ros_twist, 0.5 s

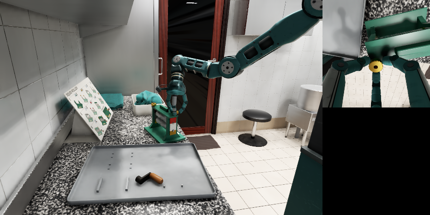R 420 365 1007, 0 0 -100, 90 -43 0, 29, tips 0 -23 153, 20 12 152, -20 12 152. Base. Camera -486 631 1358, 92 -20 -33, -20 -98 1

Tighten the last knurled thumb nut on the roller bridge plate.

twist: {linear: {x: 0.000, y: 0.000, z: -0.001}, angular: {x: -0.01, y: 0.00, z: -1.77}}
gripper: {position: 0.009}
thumb: {thumb_x: 0.000, thumb_y: 0.038, thumb_z: -0.019}
index: {index_x: -0.046, index_y: -0.026, index_z: -0.027}
middle: {middle_x: 0.046, middle_y: -0.027, middle_z: -0.027}
cmd_vel: {linear: {x: 0.000, y: 0.000}, angular: {z: 0.000}}
